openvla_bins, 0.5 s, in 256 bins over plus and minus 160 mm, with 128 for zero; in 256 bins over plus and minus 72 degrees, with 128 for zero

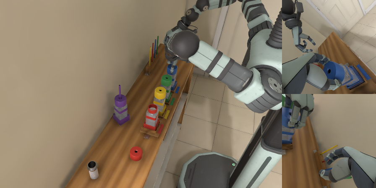R 173 -277 1333, -3 73 69, -99 8 -13, 24, tips 13 21 104, 20 58 105, 5 58 105, -8 34 55. L 164 -135 1217, -4 73 68, -19 66 -73, 45, tips 13 -10 105, 21 -68 105, 5 -68 105, -9 -35 48. Base. Camera 875, 2 -73 -68

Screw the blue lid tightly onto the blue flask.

128 128 128 128 128 128 77 128 128 128 128 128 128 128 128 128 128 128 128 128 128 130 125 210 204 97 128 128 128 128 128 128 128 128 128 128 128 128 128 128 128
